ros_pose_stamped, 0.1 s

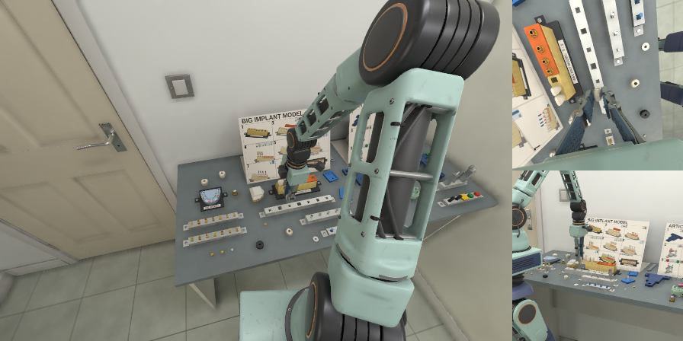R 444 -5 102, 0 1 -100, -98 -21 0, 20. Base. Camera -2 133 741, 67 -2 -74, -3 -100 0
pose: {position: {x: 0.4440, y: -0.0052, z: 0.1024}, orientation: {x: -0.777, y: 0.630, z: 0.001, w: 0.004}}
gripper: {position: 0.0199}
base: {forward: 0.0000, left: 0.0000, turn_left: 0.000}

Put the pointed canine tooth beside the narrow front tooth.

pose: {position: {x: 0.4878, y: -0.0246, z: 0.1108}, orientation: {x: -0.777, y: 0.630, z: 0.001, w: 0.003}}
gripper: {position: 0.0000}
